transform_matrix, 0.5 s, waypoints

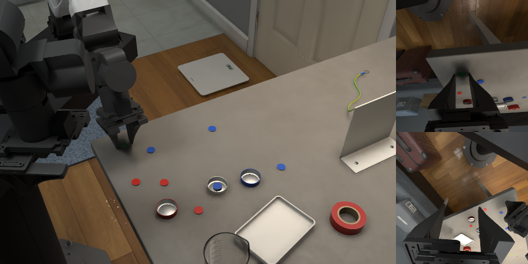R 314 -133 167, 9 3 -100, -29 96 1, 75. L 313 109 14, 32 -23 -92, 60 80 0, 30. Camera 747 -459 694, -30 66 -68, 91 41 0
right matrix: -0.953 -0.289 0.085 0.314 -0.287 0.957 0.032 -0.133 -0.091 0.006 -0.996 0.167; gripper: 0.075
left matrix: -0.733 0.602 0.316 0.313 0.555 0.798 -0.234 0.109 -0.393 0.004 -0.919 0.014; gripper: 0.030

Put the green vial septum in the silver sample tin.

right matrix: -0.953 -0.291 0.086 0.314 -0.289 0.957 0.031 -0.133 -0.091 0.005 -0.996 0.167
left matrix: -0.732 0.603 0.316 0.312 0.554 0.798 -0.238 0.108 -0.396 0.001 -0.918 0.014; gripper: 0.021
